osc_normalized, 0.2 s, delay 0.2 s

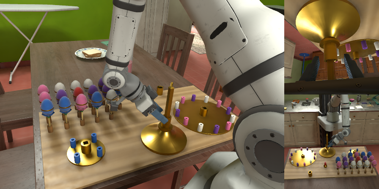R 401 -215 120, -43 -57 -70, 80 -60 0, 52. Base. Camera 77 297 535, 55 -68 -49, -75 -66 7

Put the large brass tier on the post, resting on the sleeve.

[0.092, -0.109, 0.008, 0.000, 0.000, 0.000, 0.06, 0.000, 0.000, 0.000]
